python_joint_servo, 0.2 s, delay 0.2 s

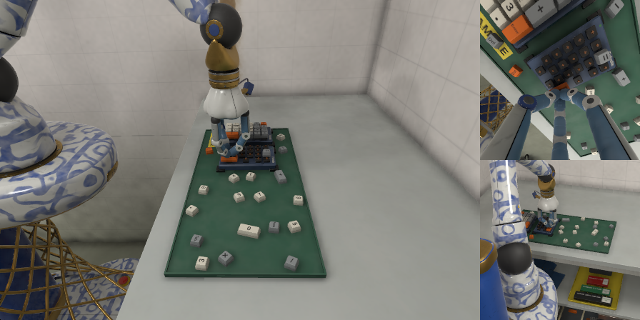R joints -30 33 -32 107 24 47 46, 504 40 54, 0 0 -100, 49 -87 0, 0, tips 0 -7 147, 7 4 147, -6 3 147. Torso joints 497. Base. Camera 554 -497 372, -4 84 -54, 100 3 -3
arm.servo_j([-0.529, 0.580, -0.562, 1.863, 0.411, 0.818, 0.810])
arm.gripper.move(0.000)
arm.move_thumb(0.000, -0.007, 0.147)
arm.move_index(0.007, 0.004, 0.147)
arm.move_middle(-0.006, 0.003, 0.147)
torso.move(0.497)
base.move(0.000, 0.000, 0.000)

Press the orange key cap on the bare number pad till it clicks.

arm.servo_j([-0.530, 0.584, -0.559, 1.864, 0.413, 0.815, 0.811])
arm.move_thumb(0.000, 0.003, 0.142)
arm.move_index(-0.006, -0.003, 0.139)
arm.move_middle(0.008, -0.005, 0.139)
torso.move(0.496)
